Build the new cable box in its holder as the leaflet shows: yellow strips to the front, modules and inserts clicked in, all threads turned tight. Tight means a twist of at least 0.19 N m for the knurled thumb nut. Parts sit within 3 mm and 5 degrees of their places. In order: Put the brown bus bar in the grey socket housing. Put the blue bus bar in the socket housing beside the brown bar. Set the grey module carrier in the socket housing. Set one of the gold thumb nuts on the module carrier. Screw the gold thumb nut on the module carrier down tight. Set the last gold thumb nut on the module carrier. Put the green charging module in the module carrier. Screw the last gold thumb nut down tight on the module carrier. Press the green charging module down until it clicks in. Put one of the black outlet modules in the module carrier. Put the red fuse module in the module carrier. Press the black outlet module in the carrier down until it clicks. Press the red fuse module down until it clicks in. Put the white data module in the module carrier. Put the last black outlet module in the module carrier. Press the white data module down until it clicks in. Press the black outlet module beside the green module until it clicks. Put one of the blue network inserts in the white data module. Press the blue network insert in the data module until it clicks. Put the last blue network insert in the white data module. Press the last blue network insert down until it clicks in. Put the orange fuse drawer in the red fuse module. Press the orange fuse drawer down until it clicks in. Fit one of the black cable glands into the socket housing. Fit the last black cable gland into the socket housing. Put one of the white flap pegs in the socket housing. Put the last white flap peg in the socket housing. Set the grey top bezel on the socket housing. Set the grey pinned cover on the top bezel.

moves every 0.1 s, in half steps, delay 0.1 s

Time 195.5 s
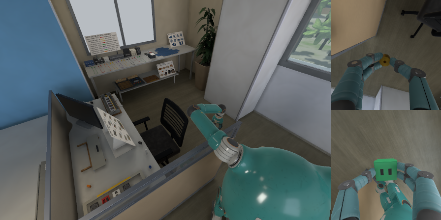C541 R763712341500600500507500400042t500471645i512529646m488529646e754626272 L612739461500600500424500565014t500516645i512486647m488485646e549657429

B558463478
B559462478
B560462478
B560462478
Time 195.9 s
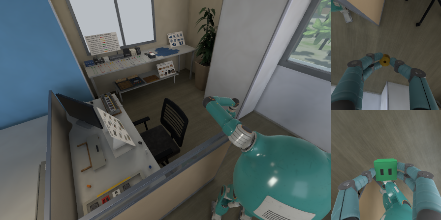C541 R789712350500600500500500400042t500471645i512529646m488529646e775626282 L646739480500600500428500570014t500516645i512486647m488485646e581657453

B559463478
B557464479
B555465479
B553466480
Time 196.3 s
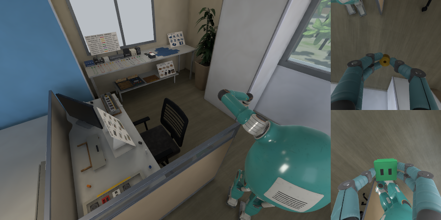C541 R816712357500600500493500400042t500471645i512529646m488529646e797626290 L682739497500600500433500574014t500516645i512486647m488485646e615657474

B551468481
B548470482
B544472484
B539475486
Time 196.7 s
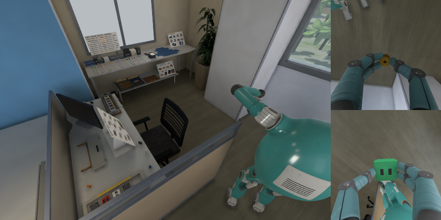C541 R839712362500600500487500401042t500471645i512529646m488529646e816626296 L714739510500600500438500578014t500516645i512486647m488485646e645657491

B534478487
B530482489
B525485491
B518489493
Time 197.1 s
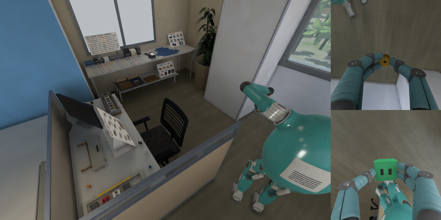C541 R855712364500600500483500401042t500471645i512529646m488529646e830626300 L736739517500600500441500581014t500516645i512486647m488485646e667657501

B513492495
B507496497
B503499500
B503501503
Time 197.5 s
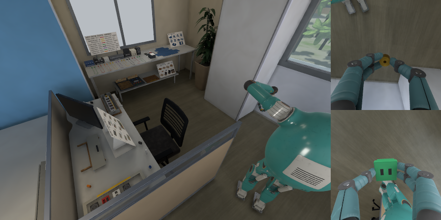C541 R862712365500600500482500402042t500471645i512529646m488529646e835626301 L745739520500600500442500582014t500516645i512486647m488485646e676657505

B507503507
B512505510
B516507514
B520509517
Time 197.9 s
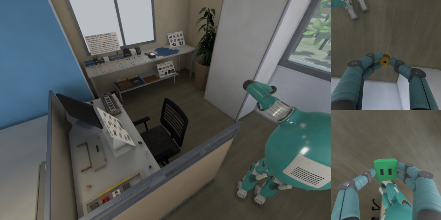C541 R862712370500600500484500401042t500471645i512529646m488529646e837626306 L743739523500600500441500580014t500516645i512486647m488485646e674657507

B524510521
B527512524
B530514527
B533515530
